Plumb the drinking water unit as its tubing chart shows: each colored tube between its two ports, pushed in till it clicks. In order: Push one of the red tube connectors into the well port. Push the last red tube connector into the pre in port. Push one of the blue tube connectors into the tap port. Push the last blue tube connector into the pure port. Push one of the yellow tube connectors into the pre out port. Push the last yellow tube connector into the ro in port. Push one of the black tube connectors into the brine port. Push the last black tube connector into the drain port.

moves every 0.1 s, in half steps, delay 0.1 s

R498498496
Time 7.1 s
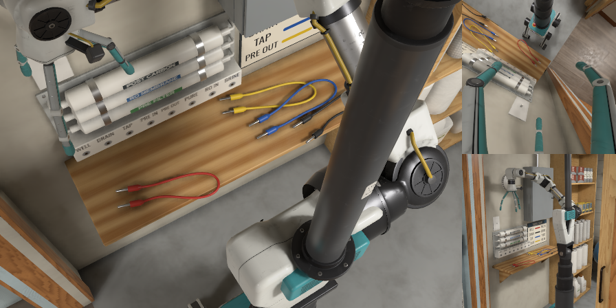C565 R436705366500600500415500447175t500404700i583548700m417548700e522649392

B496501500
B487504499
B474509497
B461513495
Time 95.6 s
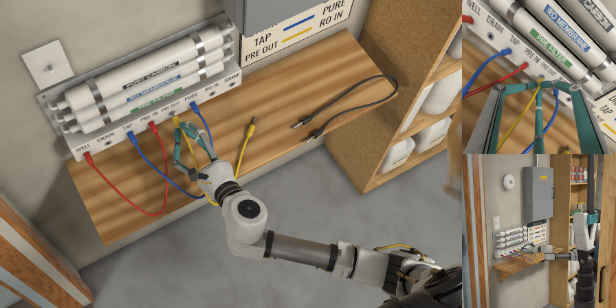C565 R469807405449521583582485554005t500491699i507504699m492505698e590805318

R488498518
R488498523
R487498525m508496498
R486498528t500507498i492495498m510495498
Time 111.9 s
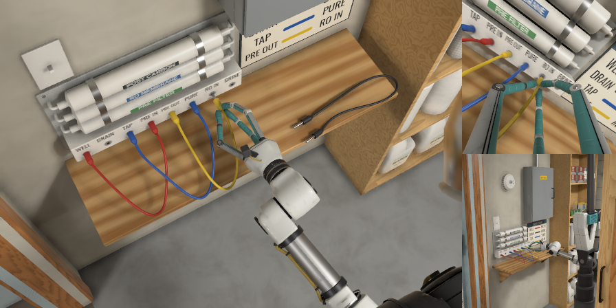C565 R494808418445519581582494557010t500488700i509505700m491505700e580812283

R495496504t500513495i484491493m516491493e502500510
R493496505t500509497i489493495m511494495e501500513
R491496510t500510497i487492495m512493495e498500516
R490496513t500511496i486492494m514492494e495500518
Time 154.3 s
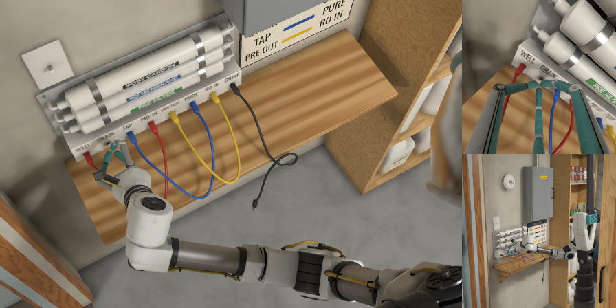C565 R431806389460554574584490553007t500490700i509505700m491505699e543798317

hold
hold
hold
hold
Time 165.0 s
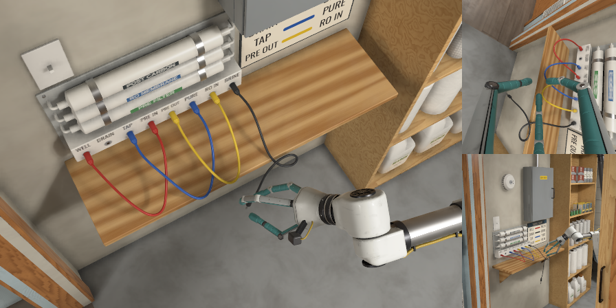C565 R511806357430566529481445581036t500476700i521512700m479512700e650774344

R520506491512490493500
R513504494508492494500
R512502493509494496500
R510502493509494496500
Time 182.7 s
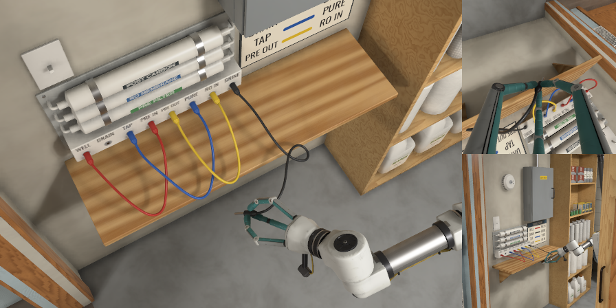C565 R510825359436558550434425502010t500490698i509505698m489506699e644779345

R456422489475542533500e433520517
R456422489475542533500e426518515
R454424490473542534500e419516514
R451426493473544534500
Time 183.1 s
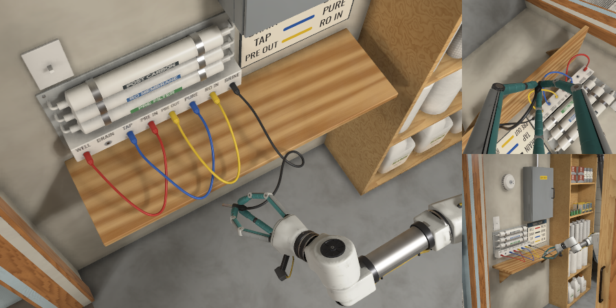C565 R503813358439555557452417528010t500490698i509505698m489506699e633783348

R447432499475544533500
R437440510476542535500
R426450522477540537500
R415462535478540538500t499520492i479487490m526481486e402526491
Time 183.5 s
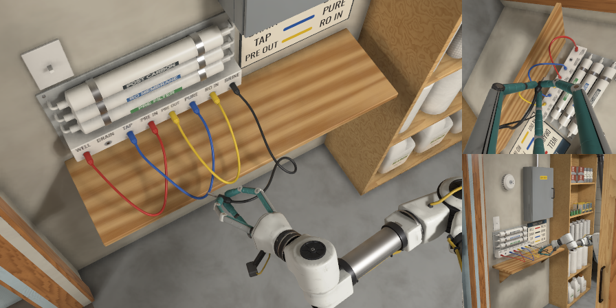C565 R494802360443552563477416549010t500490698i509505698m489506699e617787350

R404472545478540540500e400526487
R398478552478540540500e398524482
R397480554481538541500e400524477
R404482551482534539500e405520474
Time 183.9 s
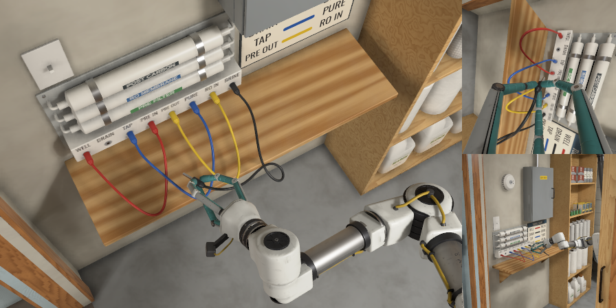C565 R479797368447549569508422562010t500490698i509505698m489506699e599791348

R415484544484530533500e416516474
R434486534488524527500e436510478
R453488523493516518500
R474492511496510511500
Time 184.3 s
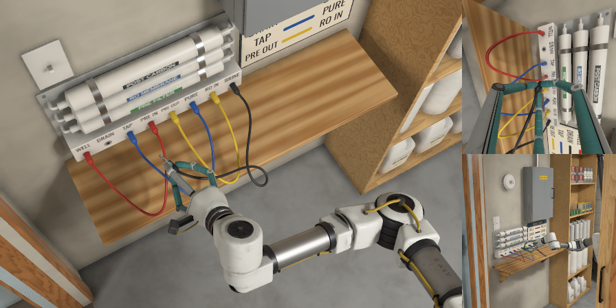C565 R466795375450546573532431565010t500490698i509505698m489506699e585793344

hold
Rt499520492i480487491m527480485
hold
hold
hold
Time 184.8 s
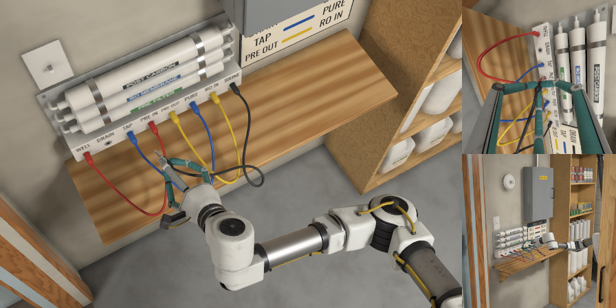C565 R464795377451546574536433565010t500490698i509505698m489506699e581794342

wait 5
R499496498t499520492i481487491
Rt499520492
Rt499520492m528481485
R497498497t499520492
R488502497504502498500t499520492
R474508496507504497500t499520492
R456518495512508497500t499520492
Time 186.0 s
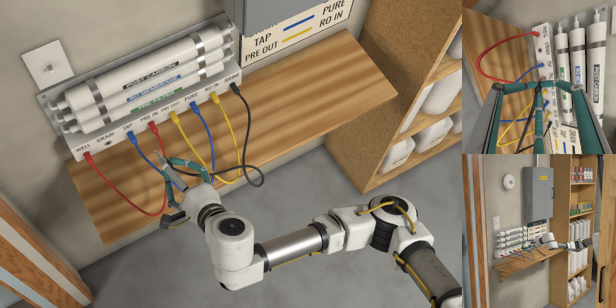C565 R463795377451546574536433565010t500490698i510505698m489506699e581794342

R437526497517512495500t499520492m528480485
R418536497523516492500t499520492i481488492e408496460
R406540496526518490500t499520492e392490449
R402542495528518490500t499520492m527480485e386488441
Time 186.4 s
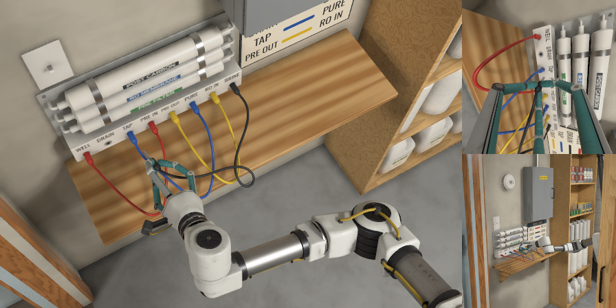C565 R455798377457541580537427557010t500490698i510505698m489506699e571794338

R409540497525516491500t499520492e392488434
R423532499521514493500t499520492e409488438
R442524502515510495500i475486488m527485487
R463516501510506498500
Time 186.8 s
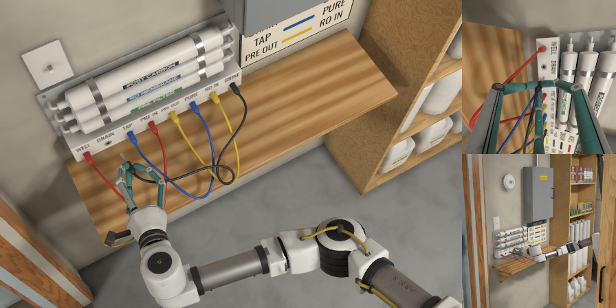C565 R440805378467531589538418542010t500490698i510505698m489506699e553792328

R479508503506502499500
R491502500
hold
Rt500518493i478487489m525485488
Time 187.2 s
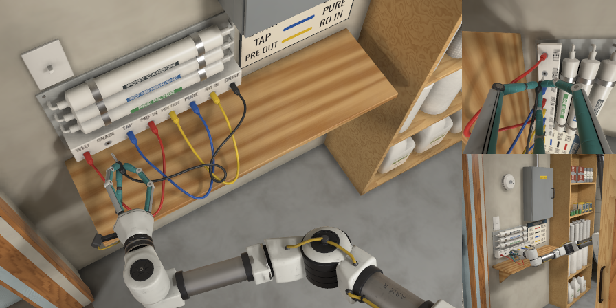C565 R436807379470527592538415537009t500490698i510506698m490507699e547791323

Rt500513496i484490493m519488492
hold
hold
R498498501500502500500
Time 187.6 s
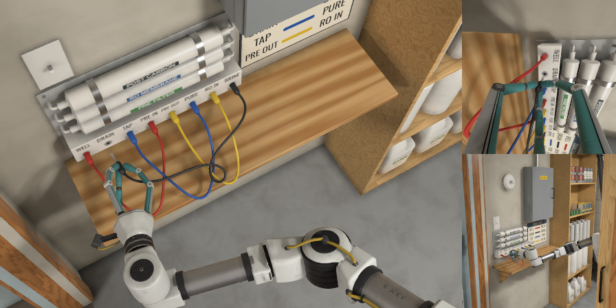C565 R435807379470527591538415537010t500490698i510505698m489507700e547791323

R495498504500504500500
R492498508
R491498509499504498500
R489498509499504498500
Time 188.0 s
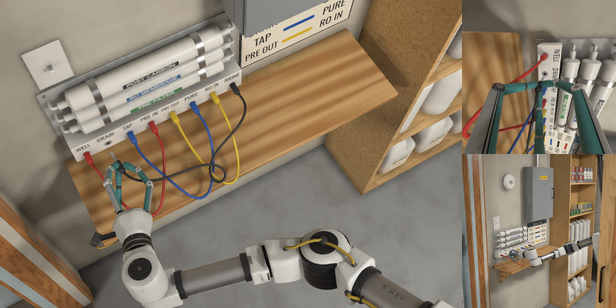C565 R435807380471527592538415537010t500490698i510505698m489507700e546791323

R489498509500506500500
R490498511500506500500
R490498511
R490496511500504500500
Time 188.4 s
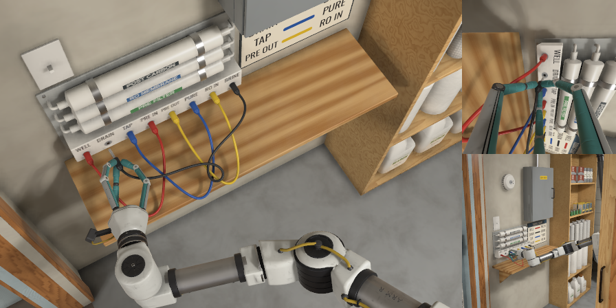C565 R434807382474527593539415536010t500490698i510505698m489507700e543789320

R491498510500504500500
R493498510500504500500
R496500511
R499500512
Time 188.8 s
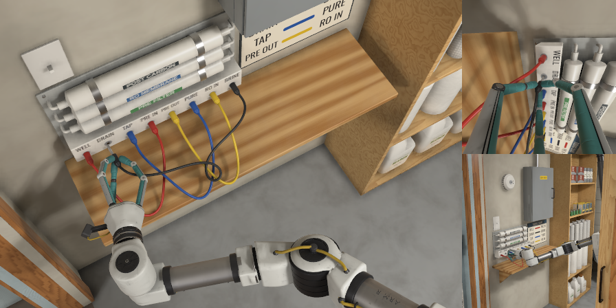C565 R432807384475527593540415535010t500490698i510505698m489507700e541788318

R501502513
R499500512
R496498511
R493498510
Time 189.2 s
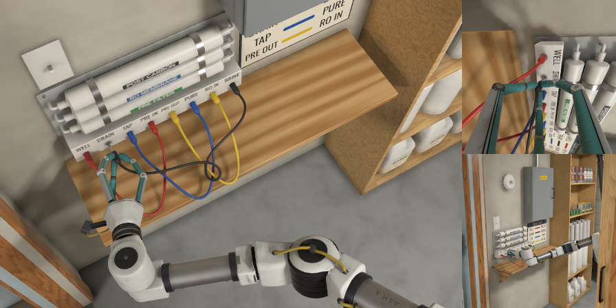C565 R432808386476527593540415535010t500490698i510505698m489507700e540788318

R493498510t500514495i483490493m520488491
R493498510
R494498511t500516495i481489492m522487490
R501498497t500518493i478487490m525485488
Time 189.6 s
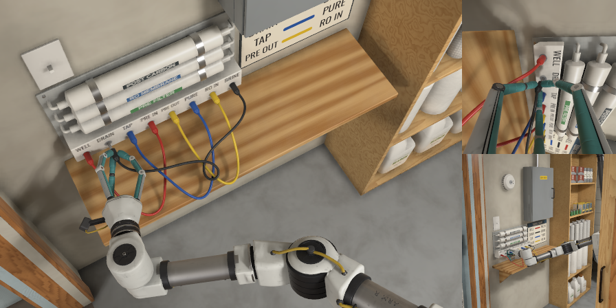C565 R431808387476527593540415535010t500490698i510505698m489507700e539787317

Rt500519492i477487489m526484487
hold
hold
hold
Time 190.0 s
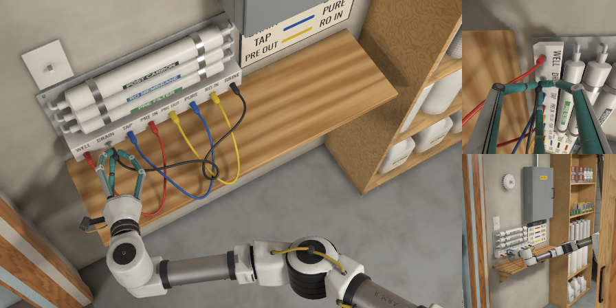C565 R431808388476527593540415535010t500491698i510506698m490507700e539787317

hold
Rt500516494i479488491m523485489
R499498498t500513496i483490493m519487491
R498498501
R497498503
R497498508t500515495i482489492m521487490
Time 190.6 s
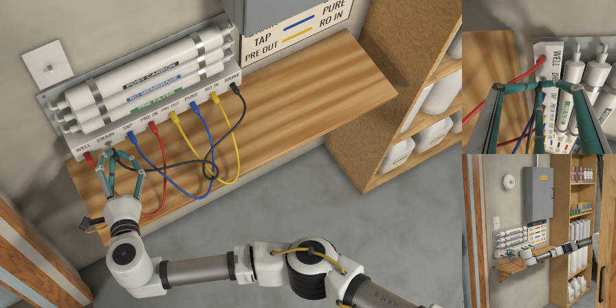C565 R431808387476527593540415535010t500490698i510506698m489507700e539787317

R495498509t500517494i479488491m524485489
R501498497t500519492i477486489m527484487
R501498497t500520492i476486488m528483486
hold
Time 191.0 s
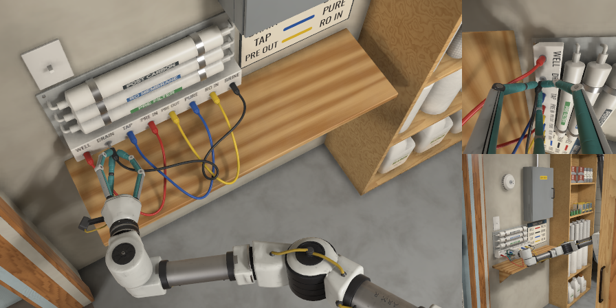C565 R431808388476528593540415535010t500490698i509506698m489507700e539787317

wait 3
R500498500t500517493i478487490m525485488
Rt500513495i483490493m520488491
R499498503
R497498503t500516494i481489491m522486489
Rt500518494i478487490m525485488
Rt500520492i475485488m528483486
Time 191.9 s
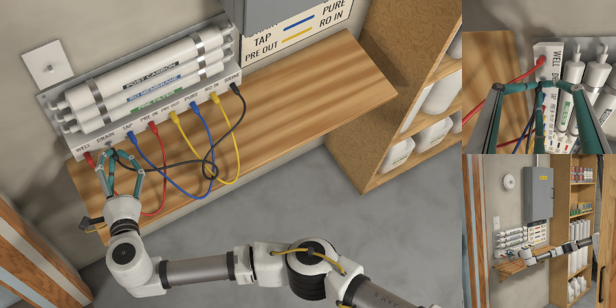C565 R431808388476527593540415535010t500490698i509506698m489507700e539787317

hold
R500498504
hold
hold
R499498498
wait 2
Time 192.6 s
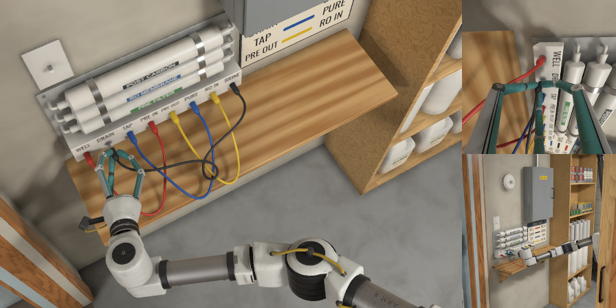C565 R431808388476527593540415535009t500491698i509506698m489507700e539787317

hold
R501498497
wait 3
R498498501t500519493i476486489m527484487
R500498504t500512496i484490493m519488491
Rt500500499i497498499m505496497
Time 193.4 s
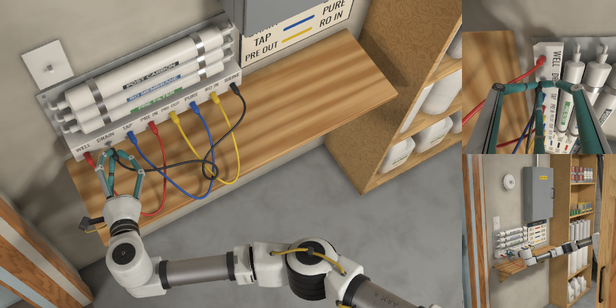C565 R431808388476527593540415535009t500491698i509506698m489507700e539787317

R502498504503498501500t500492501i506503501m496502499
R504500498505494502500t500492502i507504502m495502500
R508502492510492502500t500492502i507504502m495503501
R514502483512490503500i503502501m498501501
